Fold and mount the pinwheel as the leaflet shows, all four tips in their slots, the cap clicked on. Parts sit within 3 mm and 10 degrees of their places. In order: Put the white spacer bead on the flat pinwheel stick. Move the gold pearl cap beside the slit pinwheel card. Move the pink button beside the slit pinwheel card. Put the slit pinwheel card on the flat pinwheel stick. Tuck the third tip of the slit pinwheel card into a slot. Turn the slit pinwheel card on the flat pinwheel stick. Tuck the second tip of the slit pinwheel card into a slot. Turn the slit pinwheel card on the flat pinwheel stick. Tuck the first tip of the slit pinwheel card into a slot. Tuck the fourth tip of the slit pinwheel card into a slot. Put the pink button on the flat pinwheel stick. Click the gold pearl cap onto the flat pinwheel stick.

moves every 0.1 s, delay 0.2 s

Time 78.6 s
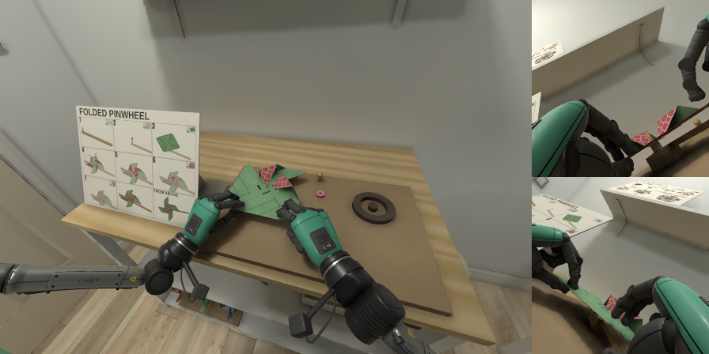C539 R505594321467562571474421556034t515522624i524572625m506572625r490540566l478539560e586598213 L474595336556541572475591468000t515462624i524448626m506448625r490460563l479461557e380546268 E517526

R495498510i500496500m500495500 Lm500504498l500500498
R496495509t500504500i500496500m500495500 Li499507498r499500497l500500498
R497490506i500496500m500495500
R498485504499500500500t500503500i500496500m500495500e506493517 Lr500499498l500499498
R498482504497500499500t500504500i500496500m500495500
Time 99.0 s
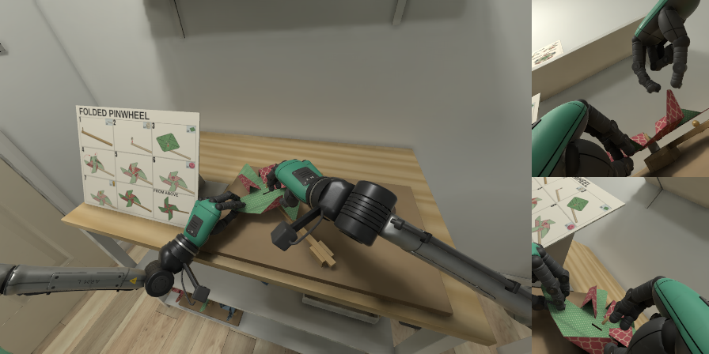C539 R502579329474583549462444574022t515528624i524565626m506565625r490540566l479539560e594578244 L475595335556541572475591468000t515461624i524448626m506447625r490457556l478458551e380546268 E517526

R503501494509500504500e503511482
R502501497505500503500e503504491
hold
R500501500500500500500
hold
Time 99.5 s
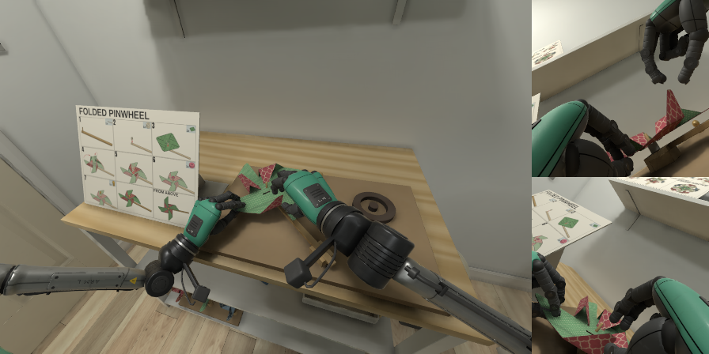C539 R503579326468573560467432565022t515528624i524565626m506565625r490540566l479539560e595583236 L475594335556541572475591468000t515461624i524448626m506447625r490457556l478458551e380546268 E517526

hold
R502505496504500502500
R504511492508500504500
R503520493511500506500
R500524499511500505500
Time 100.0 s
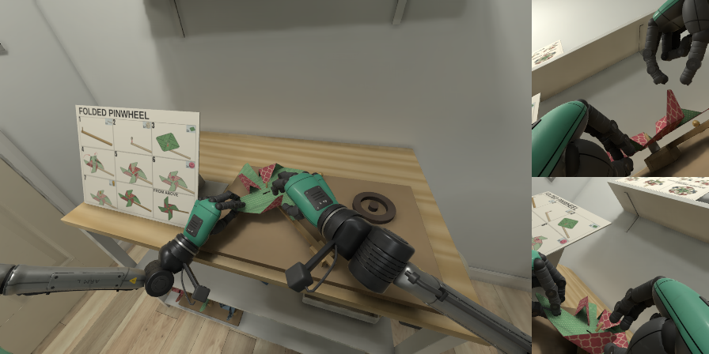C539 R503580325467571562468430563022t515528624i524565626m506565625r490540566l479539560e596583235 L475594335556541572475591468000t515461624i524448626m506447625r490457556l478458551e380546268 E517526

R494520510508500503500
R489512519
R489510519
R492514513
R495512510499500500500
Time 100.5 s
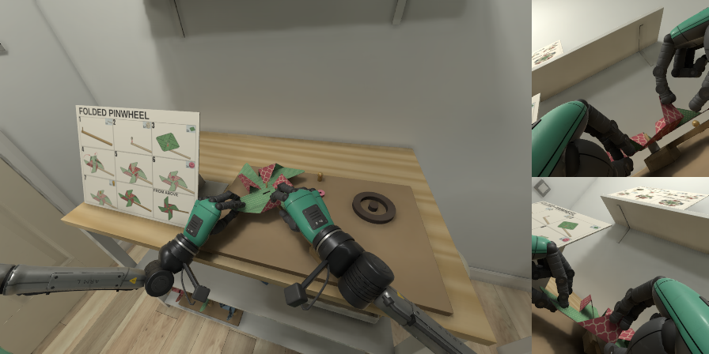C539 R501588330463561571472420554022t515528624i524565626m506565625r490540566l479539560e587594226 L475594335556541572475591468000t515461624i524448626m506447625r490457556l478458551e380546268 E517526

R495505511498500500500
R494495511493500497500
R495490509488500494500
R497488508484500491500
R497491507483500491500
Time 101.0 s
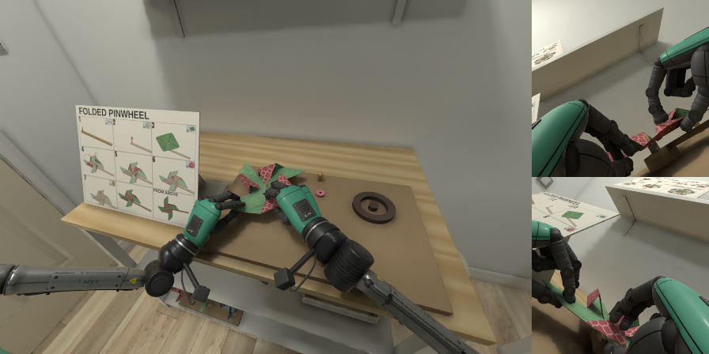C539 R498590335465566567470425558022t515528624i524565626m506565625r490540566l479539560e584594231 L475594335556541572475591468000t515461624i524448626m506447625r490457556l478458551e380546268 E517526

R496493508482500491500
R496494508482500491500
R496495508482500490500e494466534
R495496508482500490500
R495497508482500491500
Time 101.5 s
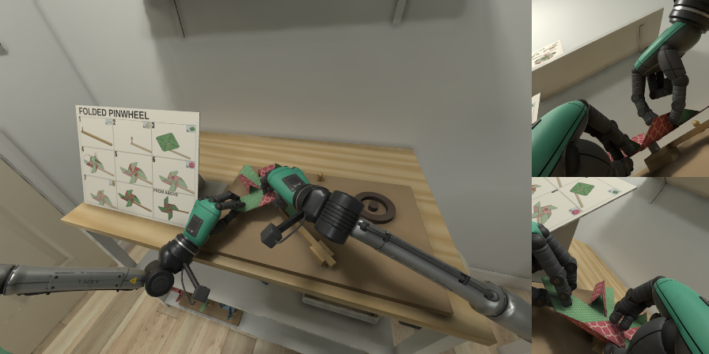C539 R497588338478588541460453579022t515528624i524565626m506565625r490540566l479539560e587574253 L475594335556541572475591468000t515461624i524448626m506447625r490457556l478458551e380546268 E517526

R495498507483499492500
R497499505486499494500
R498499504491500495500
R499499502495500497500
Rt501501500
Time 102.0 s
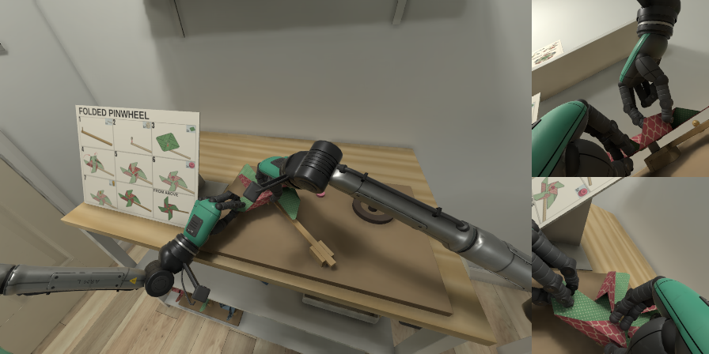C539 R495588340490598518455479587022t515528624i524565626m506565625r490540566l479539560e581564263 L475594335556541572475591468000t515461624i524448626m506447625r490457556l478458551e380546268 E517526

hold
hold
R500500501497500499500
R499501502493500497500
R498501503489500494500
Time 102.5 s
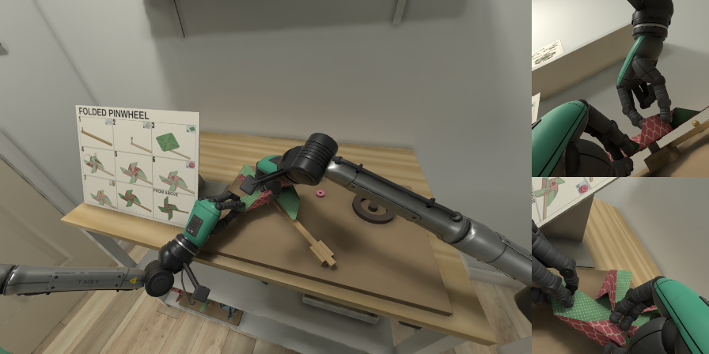C539 R495588340492599514454484587022t515528624i524565626m506565625r490540566l479539560e579562265 L475594335556541572475591468000t515461624i524448626m506447625r490457556l478458551e380546268 E517526

R497501503486500493500
R498502503486500493500t500501500
R498501504488500494500
R498500504492500496500
R497500503495500497500
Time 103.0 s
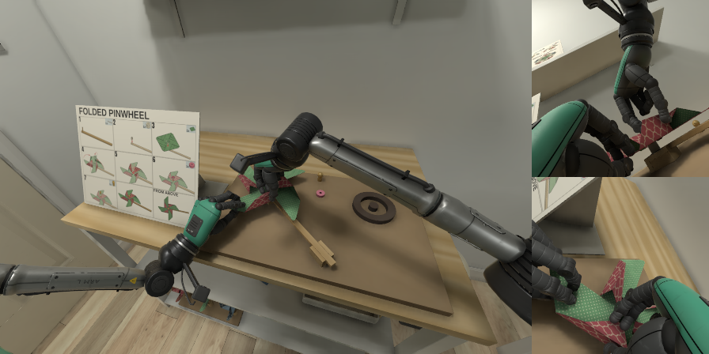C539 R495589341503600493454507588022t515528624i524565626m506565625r490540566l479539560e570556271 L475594335556541572475591468000t515461624i524448626m506447625r490457556l478458551e380546268 E517526

R498500503496500498500
R498500503497500498500t499501500
hold
hold
R501499499504500502500m500502501
